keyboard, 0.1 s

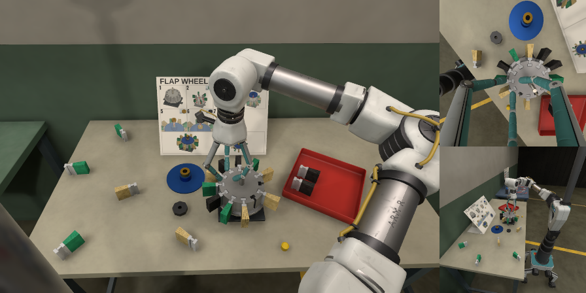R 26 559 469, 0 100 1, 86 0 52, 32, tips 0 -22 199, 19 11 199, -20 11 199. Base. Camera 752, 1 69 72, 100 -1 0

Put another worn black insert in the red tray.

> a11 f17 s4 x1
